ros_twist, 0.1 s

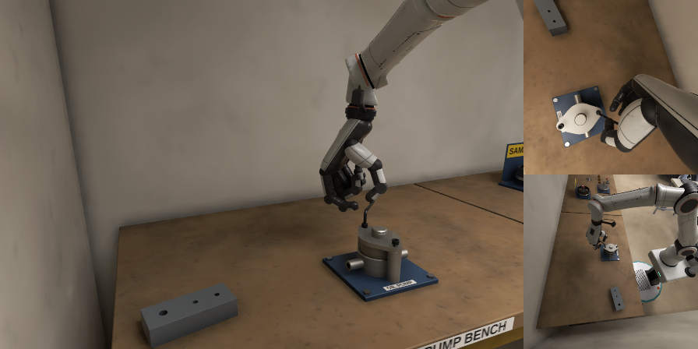R 607 -206 120, -48 -22 -85, 71 47 -53, 8, tips 24 46 155, 25 87 156, 8 61 106, -14 57 94, -30 55 85. Base. Camera 55 340 399, 85 -45 -26, -47 -88 -3

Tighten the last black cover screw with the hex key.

twist: {linear: {x: -0.003, y: 0.000, z: -0.013}, angular: {x: 0.00, y: 0.00, z: 0.00}}
gripper: {position: 0.007}
thumb: {thumb_x: 0.000, thumb_y: 0.000, thumb_z: 0.000}
index: {index_x: 0.000, index_y: 0.000, index_z: 0.000}
middle: {middle_x: 0.000, middle_y: 0.000, middle_z: 0.000}
ring: {ring_x: 0.000, ring_y: 0.000, ring_z: 0.000}
little: {little_x: 0.000, little_y: 0.000, little_z: 0.000}
cmd_vel: {linear: {x: 0.000, y: 0.000}, angular: {z: 0.00}}
